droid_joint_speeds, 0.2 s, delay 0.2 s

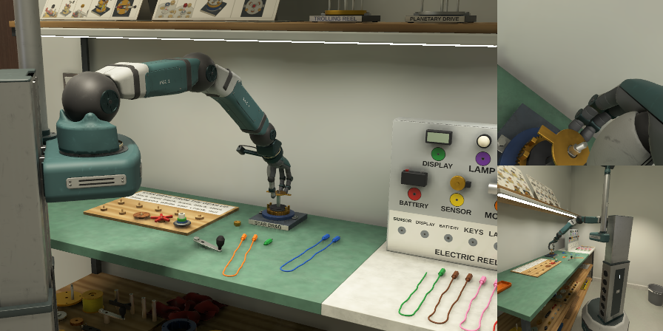R joints -40 79 51 12 1, 631 492 920, 1 2 -100, 78 63 2, 42, tips 15 17 124, 24 73 125, 6 73 125. Torso joints 810. Base. Camera 18 -1325 1462, 26 94 -23, 96 -27 0

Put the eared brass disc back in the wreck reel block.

[0.01, 0.14, -0.11, -0.03, 0.00, 0.72, 0.000, 0.000, 0.000, 0.000, 0.000, 0.000, 0.000, 0.000, 0.000, 0.000, 0.000, 0.000, 0.00]
